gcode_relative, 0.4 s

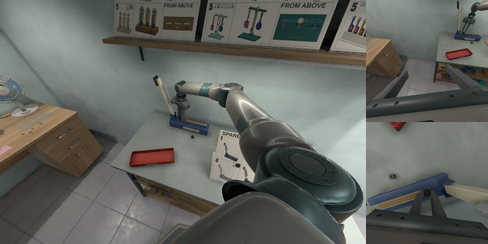R 723 -467 97, 2 1 -100, 99 13 2, 23. L 535 385 343, 57 -52 -64, -62 -78 9, 128. Base. Head -36 43. Camera 123 -48 732, 59 -43 -68, -59 -81 0

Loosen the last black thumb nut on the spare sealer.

T1 G91 G1 X0.7 Y-0.2 Z0.2 A-1.1 B-0.3 C47.9 S0.2
